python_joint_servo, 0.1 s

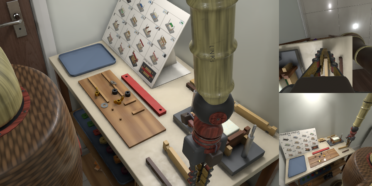R joints 21 32 44 94 0 10 65, 464 -169 37, 0 0 -100, -100 -5 0, 11. Torso joints 404. Camera 140 -510 732, 32 69 -66, 91 -42 0
arm.servo_j([0.375, 0.566, 0.764, 1.637, 0.007, 0.166, 1.141])
arm.gripper.move(0.011)
torso.move(0.404)

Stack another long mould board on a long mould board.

arm.servo_j([0.373, 0.553, 0.760, 1.646, 0.004, 0.174, 1.144])
arm.gripper.move(0.007)
